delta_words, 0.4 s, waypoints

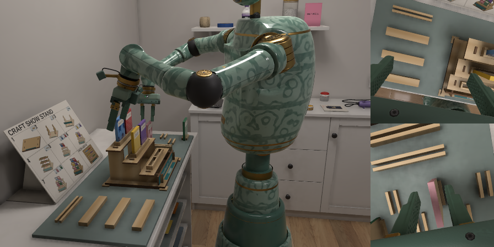R -192 499 1606, -5 95 -30, -99 0 17, 37. L -225 337 1070, -33 94 5, 16 0 99, 108. Base. Camera 636, -1 31 95, 100 2 0

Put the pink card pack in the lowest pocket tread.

R down 30 tipaway 0 close 22 L right 0
